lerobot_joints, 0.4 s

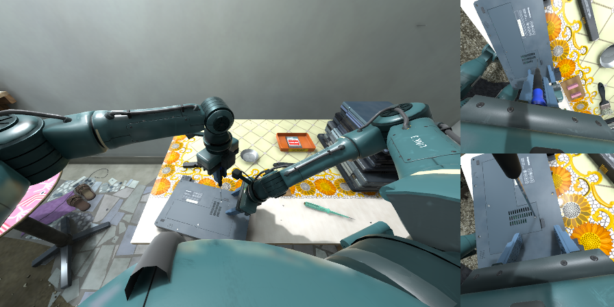R joints 81 54 -127 124 26 -31 49, 365 -130 39, 34 46 -82, 82 -57 2, 66. L joints 91 -2 -94 87 91 -86 117, 387 -99 190, 0 0 -100, 47 -88 0, 17. Torso joints 383. Base. Head -20 45. Camera 105 -28 574, 67 -24 -71, -34 -94 0
{"right_j1.pos": 80.8, "right_j2.pos": 54.2, "right_j3.pos": -126.6, "right_j4.pos": 124.1, "right_j5.pos": 26.0, "right_j6.pos": -30.6, "right_j7.pos": 48.9, "right_grip.pos": 60, "left_j1.pos": 90.7, "left_j2.pos": -1.9, "left_j3.pos": -94.3, "left_j4.pos": 86.7, "left_j5.pos": 90.7, "left_j6.pos": -85.9, "left_j7.pos": 116.7, "left_grip.pos": 15, "t1.pos": 383.2, "forward.pos": 0.0, "left.pos": 0.0, "turn_left.pos": 0.0, "pan.pos": -20.1, "tilt.pos": 44.9}

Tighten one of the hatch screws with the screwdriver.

{"right_j1.pos": 80.6, "right_j2.pos": 54.0, "right_j3.pos": -126.5, "right_j4.pos": 124.0, "right_j5.pos": 25.8, "right_j6.pos": -31.0, "right_j7.pos": 49.0, "right_grip.pos": 60, "left_j1.pos": 90.4, "left_j2.pos": -1.3, "left_j3.pos": -94.5, "left_j4.pos": 87.1, "left_j5.pos": 90.7, "left_j6.pos": -85.7, "left_j7.pos": 59.0, "left_grip.pos": 0, "t1.pos": 381.6, "forward.pos": 0.0, "left.pos": -0.1, "turn_left.pos": 0.0, "pan.pos": -20.1, "tilt.pos": 44.9}
